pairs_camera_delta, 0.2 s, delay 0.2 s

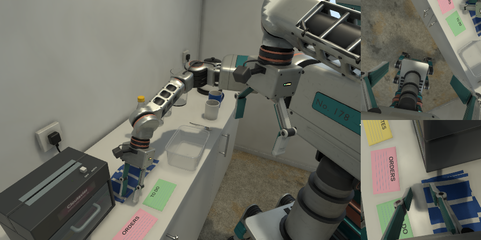R -177 257 771, -22 96 18, -88 -28 39, 45. L 182 33 538, -3 85 53, -34 -51 79, 144. Camera 656, 3 -85 -53

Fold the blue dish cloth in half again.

R: position x=+4 y=+2 z=-3 | L: position x=+0 y=+0 z=+0
